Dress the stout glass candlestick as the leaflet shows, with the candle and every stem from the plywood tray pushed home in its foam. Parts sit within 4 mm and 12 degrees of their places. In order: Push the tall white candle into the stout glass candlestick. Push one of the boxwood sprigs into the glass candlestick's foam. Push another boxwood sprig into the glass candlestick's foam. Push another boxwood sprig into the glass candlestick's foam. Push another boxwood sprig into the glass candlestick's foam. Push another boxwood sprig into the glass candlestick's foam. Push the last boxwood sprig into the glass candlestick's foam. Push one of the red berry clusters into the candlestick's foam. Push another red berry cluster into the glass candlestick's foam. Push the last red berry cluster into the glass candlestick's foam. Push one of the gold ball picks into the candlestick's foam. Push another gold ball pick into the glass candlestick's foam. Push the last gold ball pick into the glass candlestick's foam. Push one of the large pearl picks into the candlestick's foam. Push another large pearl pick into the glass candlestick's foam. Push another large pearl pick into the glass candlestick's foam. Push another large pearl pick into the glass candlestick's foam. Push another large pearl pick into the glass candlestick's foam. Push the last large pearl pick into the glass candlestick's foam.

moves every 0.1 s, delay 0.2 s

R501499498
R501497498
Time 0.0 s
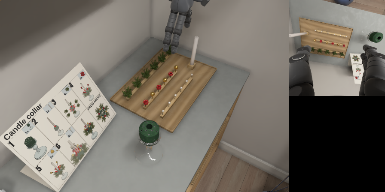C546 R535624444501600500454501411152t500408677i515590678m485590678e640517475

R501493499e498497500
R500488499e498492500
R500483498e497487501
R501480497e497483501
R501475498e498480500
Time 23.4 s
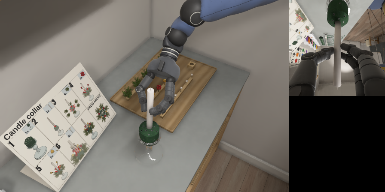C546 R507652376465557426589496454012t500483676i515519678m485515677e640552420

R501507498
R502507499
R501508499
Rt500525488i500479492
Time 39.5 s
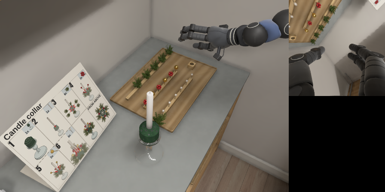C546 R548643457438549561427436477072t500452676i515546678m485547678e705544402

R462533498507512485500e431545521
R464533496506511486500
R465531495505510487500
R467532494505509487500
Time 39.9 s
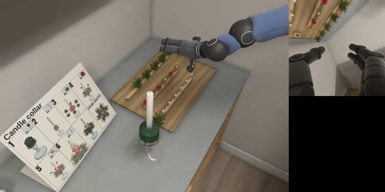C546 R533656460460553575412456484072t500452676i515546678m485547678e680563413

R468532494504509487500
R469533493503509488500
R469534492503508488500
R468536491503508488500
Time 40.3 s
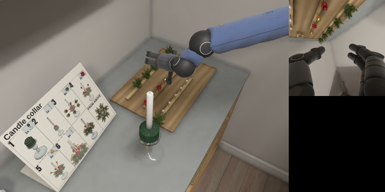C546 R519669460479553582404473493072t500452676i515546678m485547678e652581415

R467538490503507489500
R466541488503507489500e440549472
R466542488502506490500
R470541487502505492500
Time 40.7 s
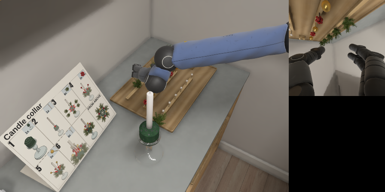C546 R506684458496552585401489502072t500452676i515546678m485547678e626604408

R477530491502503495500
R486519493
R494508495
hold
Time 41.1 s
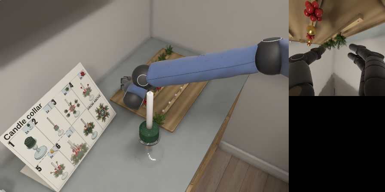C546 R495699456507550587400500508072t500452676i515546678m485547678e605616399

hold
hold
hold
R499501501
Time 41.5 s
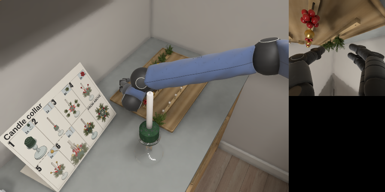C546 R494700455507550587400500508072t500452676i515546678m485547678e602616398

R499505506
R498509513
R499512518499500499500
R500511519
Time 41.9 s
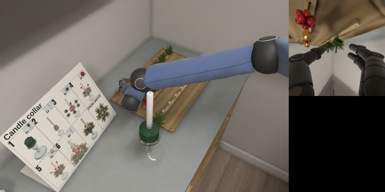C546 R494702457507550587400500508072t500452676i515546678m485547678e601615398

R501509516
R501505510
R501502505
hold
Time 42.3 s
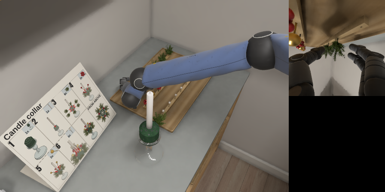C546 R494708466508550586400501508072t500452676i515546678m485547678e597611399

hold
hold
Rt500505500i500495500m500495500
hold
Ri500495500
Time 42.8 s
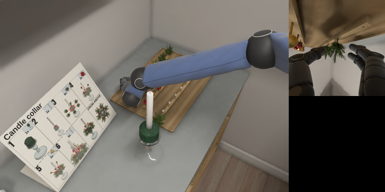C546 R494708466507550586400501508072t500452676i515546678m485547678e597610399

Rt500505500i500495500m500495500
Rt500505500i500495500m500495500
Ri500495500m500495500
Rt500504500i500495500m500495500
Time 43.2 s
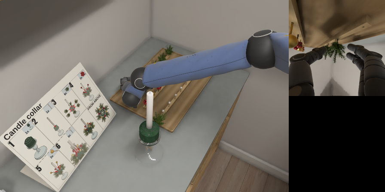C546 R494708466507550586400501508060t500458676i515540678m485541678e597610399

Rt500504500i500495500m500495500
Rt500504500i500495500m500495500
Rt500504500i500495500m500495500
Rt500504500i500495500m500495500
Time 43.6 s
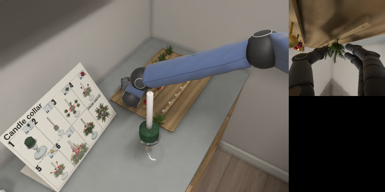C546 R494708466507550586400501508050t500463676i515535678m485535678e597610399

Rt500504500i500495500m500495500
Rt500504500i500495500m500495500
Rt500504500i500495500m500495500
Rt500499500i500499500m500495500
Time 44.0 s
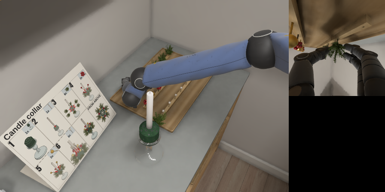C546 R494708466507550586400501508040t500467676i515529678m485530678e597610399

Rt500499500m500495500
Rm500495500
Rm500495500
Rm500495500
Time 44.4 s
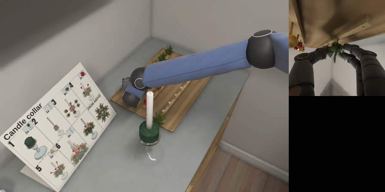C546 R494708466507550586400501508036t500467677i515528678m485524678e597610399

Rm500495500
Rm500495500
Rt500502500i500498500m500499500
Rt500504499i500497499m500498499
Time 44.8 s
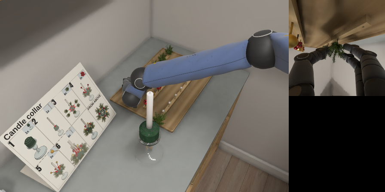C546 R494708466507550586400501508034t500467677i515528678m485520678e597610399

hold
Ri500497499
Rm500497499
Rt500504500m500496499
Rt500504499
hold
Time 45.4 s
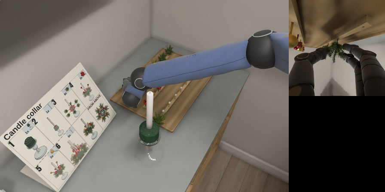C546 R494708466507550586400501508032t500468676i515526678m485520678e597610399

Rt500504499i500497500
hold
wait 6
R501496499
R501494499
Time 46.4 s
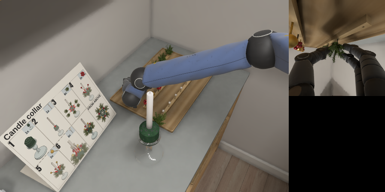C546 R494708466507550586400501508032t500468676i515525678m485520678e597610399

R501489499
R500485498
R500482498e499495502
R501480499t500504499i500497499m500496499e499494503
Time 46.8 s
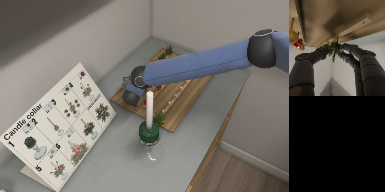C546 R494706467507550586400501508030t500469676i515525678m485519678e598610400

R501482499
R501487499
hold
hold
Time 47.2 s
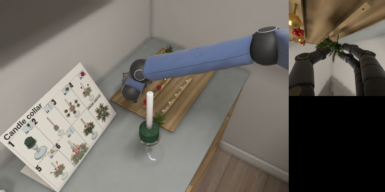C546 R494699466507551586400500508030t500469676i515525678m485518678e599608401

hold
hold
R501497497
R501498496 B502500499
R501498495 B504500499
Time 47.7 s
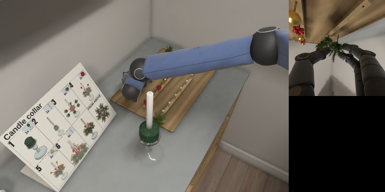C546 R494699467507550586400501508030t500469676i515525678m485518678e600608401

R501498493 B506500498
R502498491 B508500497
R503498490501499500500 B510500496
R503498489 B512499496
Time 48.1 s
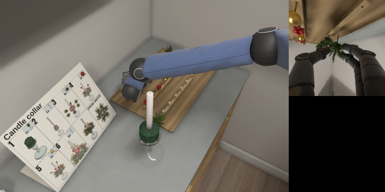C546 R494698466507551586400501508030t500469676i515525678m485518678e600609402

R504498487500499500500 B513499495
R504498486 B514499495
R505498486500499500500 B515499494
R504498485 B516499494
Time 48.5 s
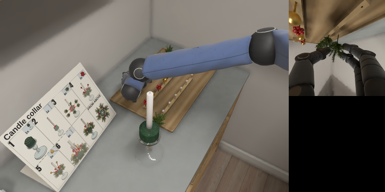C546 R494698466507550586400500508030t500469676i515525678m485518678e600611404

R505498485501499500500 B516499494
R504498485 B516499494
R505498486500499500500 B516500494
R505498486500499500500 B515500494
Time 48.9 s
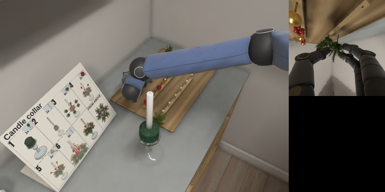C546 R494699466507550586400500508030t500469676i515525678m485518678e601614408

R504498486 B514499495
R503497487500499500500 B514499495
R504498488 B512499495
R503498490 B510500496
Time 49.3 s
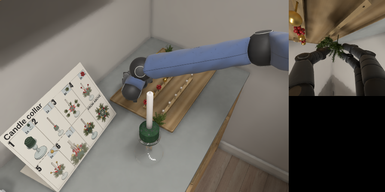C546 R494698466507550586400500508030t500469676i515525678m485518678e602617410

R502498491 B509500497
R502498492501499500500 B507500498
R501498495 B505500498
R501497497
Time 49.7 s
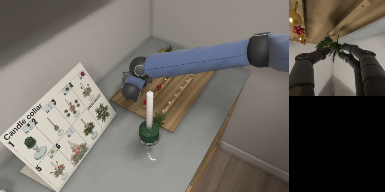C546 R494698466508551586400500509030t500469676i515525678m485518678e603620411

hold
hold
hold
hold
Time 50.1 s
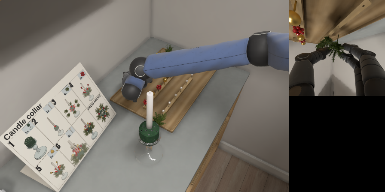C546 R494698466507550586400500508030t500469676i515525678m485518678e603619413

hold
R502490498
R505481496
R508478493498497499500
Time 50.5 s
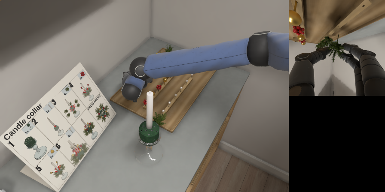C546 R494698466507550586400500508030t500469676i515525678m485518678e603619413

R510479488495493497500t500505499i500497499
R515478482491488494500i500496499
R518479475488483492500t500506499m500495498
R518481470486479490500e529515490
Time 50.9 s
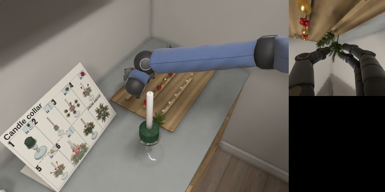C546 R497691464504553585400502503030t500469676i515525678m485518678e610623411

R514485469485478489500e516507495
R505490476489484491500i500495499e504481513
R502495486493491494500e498458527
R503498491495494495500e498462523
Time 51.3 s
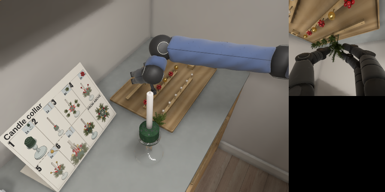C546 R503684452488570571405512472029t500470677i515525678m485518678e623629407

R504498491495494495500e502478513
R503496490495494496500t500505499i500497499m500496499e503485508
R502496490495494496500i500496499e503486507
R501496490495494496500t500504499i500497499m500497499e503487507
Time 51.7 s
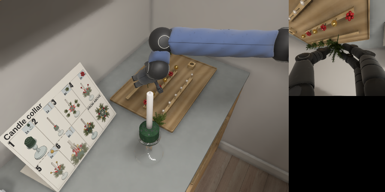C546 R504684447486576563410517460029t500469677i515524678m485518678e623616415

R501496488494492495500e502483508
R500496480490485490500t500505499e500472514
R498496473487479487500t500506499i500496499m500496499e494460518
R497496473487479487500e488459517
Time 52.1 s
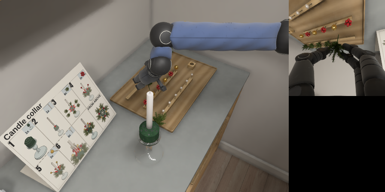C546 R505683443485581556416519450029t500469677i515525678m485518678e624610419

R497497475488481487500t500506498e483462514
R496497477488483487500e478464512
R494497479489485488500e474466510
R494498480490486488500e470467508
